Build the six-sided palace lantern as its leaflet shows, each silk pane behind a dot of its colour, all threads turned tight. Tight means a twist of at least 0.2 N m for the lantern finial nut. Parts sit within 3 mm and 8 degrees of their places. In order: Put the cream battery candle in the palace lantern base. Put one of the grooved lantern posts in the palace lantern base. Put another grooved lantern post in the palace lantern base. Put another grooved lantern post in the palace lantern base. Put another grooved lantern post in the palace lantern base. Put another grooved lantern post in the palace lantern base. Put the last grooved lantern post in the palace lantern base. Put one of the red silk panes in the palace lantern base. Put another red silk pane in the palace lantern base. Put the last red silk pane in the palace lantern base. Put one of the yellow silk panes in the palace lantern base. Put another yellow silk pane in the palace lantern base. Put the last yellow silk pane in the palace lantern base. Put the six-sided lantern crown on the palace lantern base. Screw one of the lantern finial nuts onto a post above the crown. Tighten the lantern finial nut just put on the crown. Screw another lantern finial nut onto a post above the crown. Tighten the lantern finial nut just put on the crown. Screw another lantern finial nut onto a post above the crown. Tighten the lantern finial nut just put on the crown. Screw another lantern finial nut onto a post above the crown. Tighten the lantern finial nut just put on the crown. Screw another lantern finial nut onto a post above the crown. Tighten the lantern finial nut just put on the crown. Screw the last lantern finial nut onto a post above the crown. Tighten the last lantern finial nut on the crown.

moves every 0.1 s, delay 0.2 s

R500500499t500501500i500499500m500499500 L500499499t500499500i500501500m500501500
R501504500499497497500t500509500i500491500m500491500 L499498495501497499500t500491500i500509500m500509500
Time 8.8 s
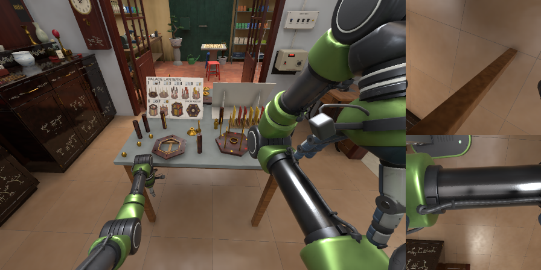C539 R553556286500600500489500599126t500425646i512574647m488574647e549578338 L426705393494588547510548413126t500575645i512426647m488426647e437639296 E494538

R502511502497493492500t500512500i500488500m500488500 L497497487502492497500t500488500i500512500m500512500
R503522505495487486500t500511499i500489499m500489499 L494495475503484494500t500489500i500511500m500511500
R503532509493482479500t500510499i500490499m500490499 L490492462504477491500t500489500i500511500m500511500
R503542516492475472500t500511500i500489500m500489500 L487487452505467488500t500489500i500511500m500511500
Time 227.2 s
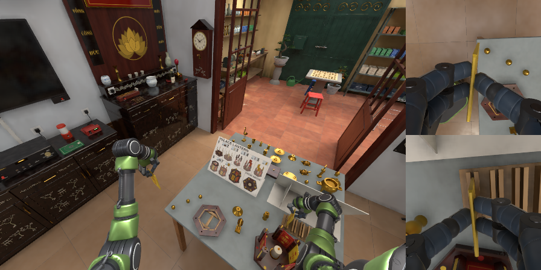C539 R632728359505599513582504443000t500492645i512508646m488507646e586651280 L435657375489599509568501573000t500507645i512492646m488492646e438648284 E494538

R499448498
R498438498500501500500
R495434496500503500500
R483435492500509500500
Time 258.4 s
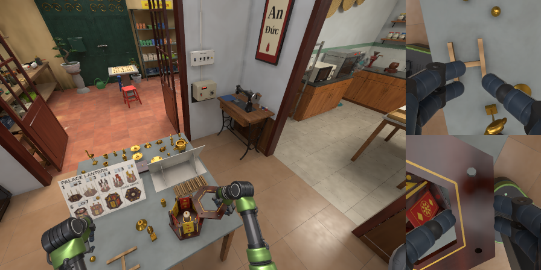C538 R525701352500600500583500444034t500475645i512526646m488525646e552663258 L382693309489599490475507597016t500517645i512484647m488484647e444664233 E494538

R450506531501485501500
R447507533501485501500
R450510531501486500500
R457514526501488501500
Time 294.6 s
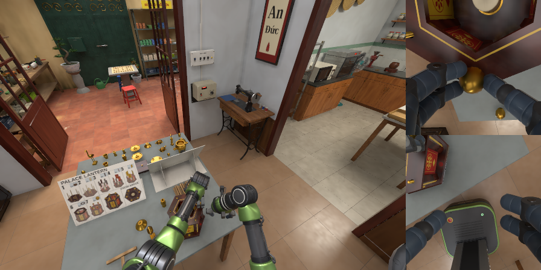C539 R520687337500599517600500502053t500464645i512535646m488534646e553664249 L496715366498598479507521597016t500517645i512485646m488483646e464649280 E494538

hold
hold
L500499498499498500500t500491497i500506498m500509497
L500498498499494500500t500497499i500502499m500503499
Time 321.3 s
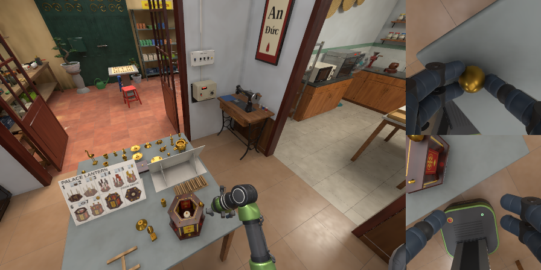C538 R520687338500599517600500502053t500464645i512535646m488534646e553664250 L352756264500600499517501599017t500518645i512483647m488484646e426663235 E494538

Lt500494498
L500498499
L500489499t500493498
L500477499m500505498
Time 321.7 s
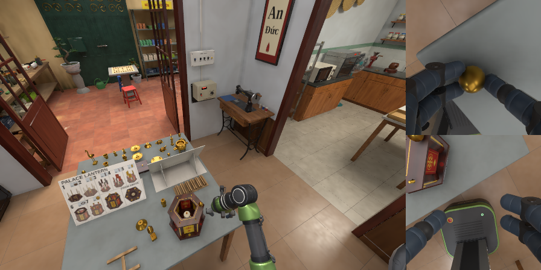C538 R520687338500599517600500502053t500464645i512535646m488534646e553664250 L352756264500600499517500599017t500518645i512483647m488484646e426663235 E494538

L501461500i500507498
L502450500
L505440503t500492497i500508497
L509437509500501499500m500505498
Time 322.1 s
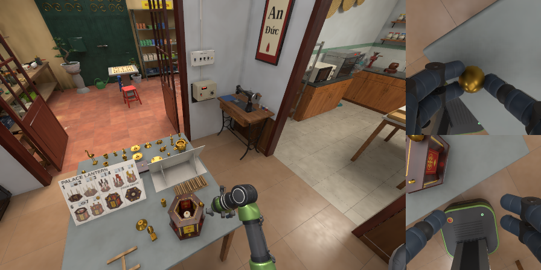C538 R521687338500599517600500502053t500464645i512535646m488534646e554664250 L352750264500600500517500599017t500518645i512483647m488484646e429663235 E494538

L520442522500503498500
L531451535499505498500t500493498
L543462545499506497500
L548469550499507498500
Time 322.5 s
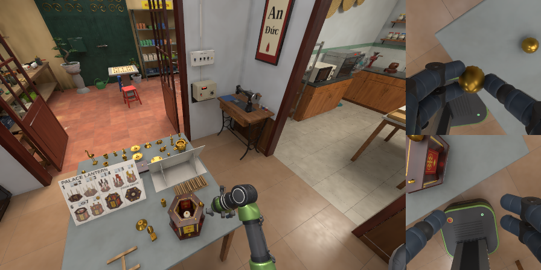C538 R520687338500599517600500502053t500464645i512535646m488534646e553664250 L356727269501600499519501598017t500517645i512483647m488484646e438664235 E494538

L551475552500507497500
L551479554500507498500
L551482555500507498500
L552484555500507498500
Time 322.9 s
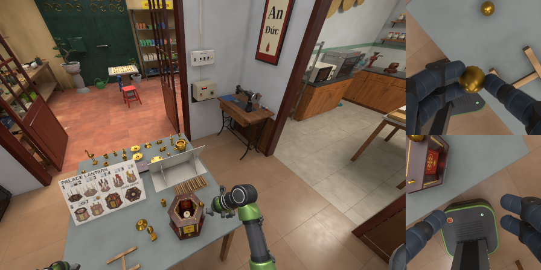C538 R520687338500599517600500502053t500464645i512535646m488534646e553664250 L372716286503600497527502596017t500518645i512484647m488485646e444664233 E494538

L553485555501507498500
L553485554501507499500
L553485555501507499500
L553486555501506499500
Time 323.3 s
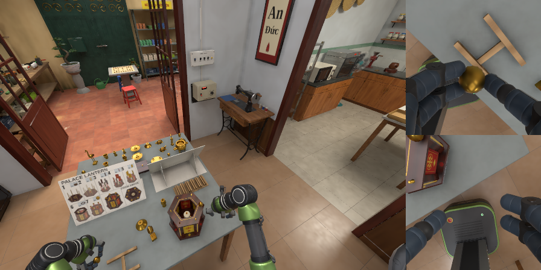C538 R520687338500599517600500502053t500464645i512535646m488534646e553664250 L388711303504600496534502594017t500518645i512484647m488485646e445664233 E494538

L554487554501506499500
L554488554501506499500
L555490554501506500500
L555491554502506500500
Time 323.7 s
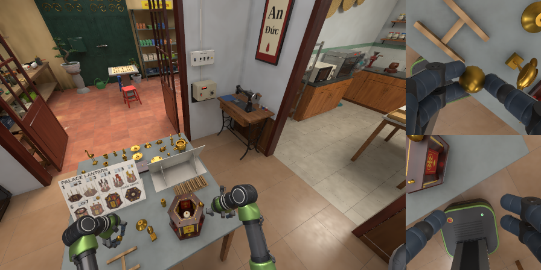C538 R520687337500599517600500502053t500464645i512535646m488534646e553664250 L408706324504600496542502591017t500518645i512484647m488485646e441664238 E494538

L556493554502506500500
L557495553502505500500
L558497552502505501500
L558498551502505501500
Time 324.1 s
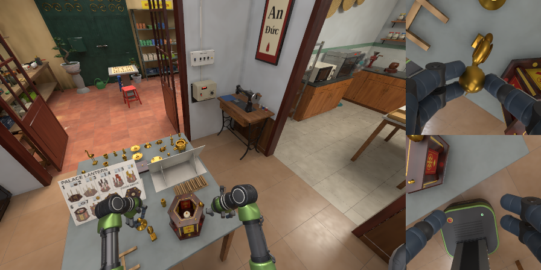C538 R520687337500599517600500502053t500464645i512535646m488534646e553664250 L425704340503600496548502588017t500518645i512484647m488485646e440663246 E494538

L558499551502505501500
L558500551502504501500
L556503549502504501500
L551506544502503501500
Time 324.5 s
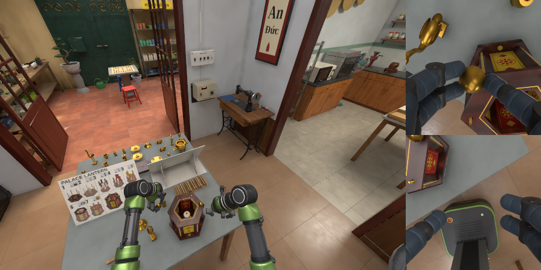C538 R520687337500599517600500502053t500464645i512535646m488534646e553664249 L447703361501600497554502584017t500518645i512484647m488485646e443659264 E494538

L536513530502502501500
L520519516
L507516505502501500500
L502508501
